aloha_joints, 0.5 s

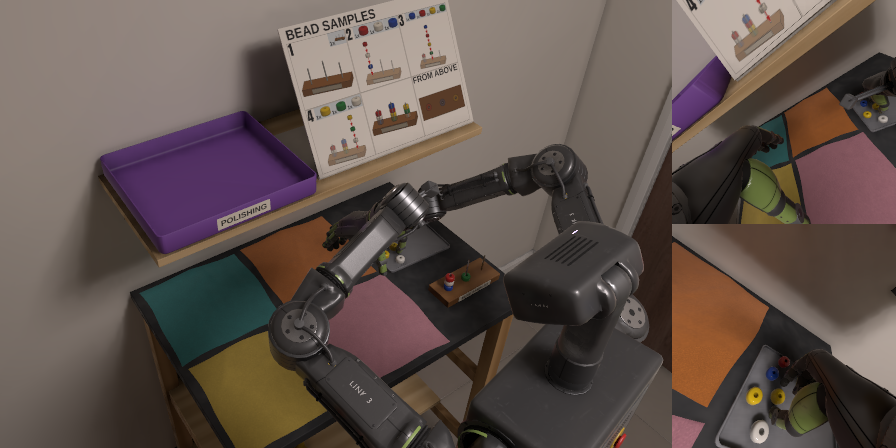R joints -61 143 31 87 74 -37 80, 605 -326 22, 0 0 -100, 94 -33 -1, 19, tips 15 23 125, 15 71 126, 7 44 74, -10 40 66, -22 39 60. L joints 105 7 -77 90 -113 99 -101, 488 -62 234, 0 0 -100, -100 0 0, 96, tips 15 12 123, 21 -106 124, 4 -106 125, -13 -107 122, -28 -104 102. Torso joints 312. Base. Camera -127 656 1119, 53 -55 -65, -71 -70 2
[1.827, 0.115, -1.350, 1.570, -1.964, 1.731, -1.763, 1.00, 0.015, 0.012, 0.123, 0.021, -0.106, 0.124, 0.004, -0.106, 0.125, -0.013, -0.107, 0.122, -0.028, -0.104, 0.102, -1.068, 2.490, 0.546, 1.514, 1.300, -0.651, 1.401, 0.20, 0.015, 0.023, 0.125, 0.015, 0.071, 0.126, 0.007, 0.044, 0.074, -0.010, 0.040, 0.066, -0.022, 0.039, 0.060, 0.312, 0.000, 0.000, 0.000]

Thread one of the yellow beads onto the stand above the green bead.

[1.827, 0.115, -1.350, 1.570, -1.964, 1.731, -1.763, 1.00, 0.015, 0.012, 0.123, 0.021, -0.106, 0.124, 0.004, -0.106, 0.125, -0.013, -0.107, 0.122, -0.028, -0.104, 0.102, -1.068, 2.489, 0.546, 1.515, 1.298, -0.651, 1.402, 0.04, 0.015, 0.032, 0.125, 0.015, 0.058, 0.126, 0.007, 0.043, 0.074, -0.010, 0.040, 0.066, -0.021, 0.039, 0.059, 0.312, 0.000, 0.000, 0.000]
